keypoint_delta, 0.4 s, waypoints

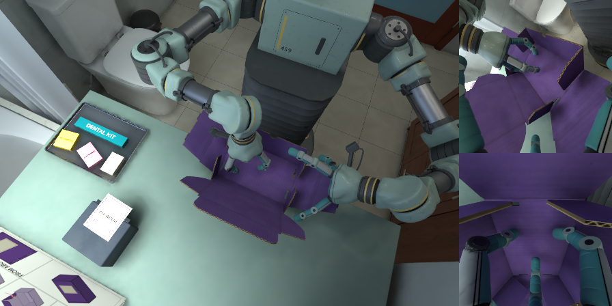R 82 723 285, 16 98 -8, 81 -9 58, 64, tips 0 -40 147, 35 20 146, -34 20 147. L 209 649 222, -75 54 39, 64 42 64, 142, tips 0 109 127, 94 -54 130, -95 -55 129. Base. Camera 745, 4 92 40, 100 -4 0

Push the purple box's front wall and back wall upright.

R500512502491500491511497506t500498501i513507502m500500500 L470534512497491509497487513t500500500i501499498m500500500 B500500500
